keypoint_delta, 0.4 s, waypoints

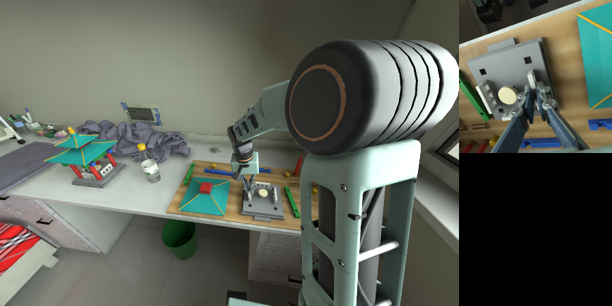R 85 513 433, 18 98 3, -97 17 15, 7. Base. Camera 589, 0 59 80, 100 0 0

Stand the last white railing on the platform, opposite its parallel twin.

R527506507454508491468499489 B500500500
